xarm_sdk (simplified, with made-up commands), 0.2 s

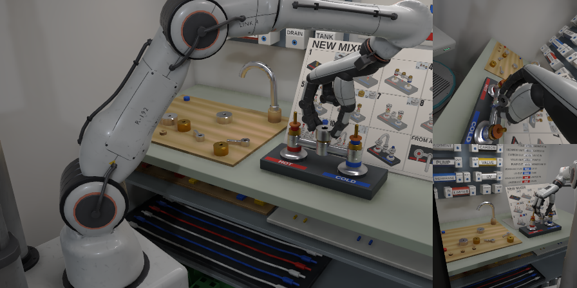R 586 -126 128, -1 7 -100, -2 100 7, 35, tips 21 38 177, 34 95 178, 9 94 178, -14 57 94, -31 56 85. Base. Camera -274 -738 587, 59 68 -43, 74 -67 -4
arm.set_servo_cartesian([586.2, -126.4, 128.2, 176.2, -0.4, -178.8])
arm.set_gripper_position(218)
arm.move_thumb(21.5, 38.4, 177.1)
arm.move_index(33.6, 95.0, 177.8)
arm.move_middle(8.6, 94.3, 177.9)
arm.move_ring(-14.1, 57.3, 93.8)
arm.move_little(-30.5, 55.7, 84.5)
base.move(0.0, 0.0, 0.0)

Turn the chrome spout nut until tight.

arm.set_servo_cartesian([586.0, -126.3, 127.3, 176.2, -0.4, -184.3])
arm.set_gripper_position(200)
arm.move_thumb(21.5, 37.1, 176.9)
arm.move_index(33.6, 91.6, 177.8)
arm.move_middle(8.6, 90.2, 177.8)
arm.move_ring(-14.1, 57.4, 93.9)
arm.move_little(-30.2, 55.7, 84.6)
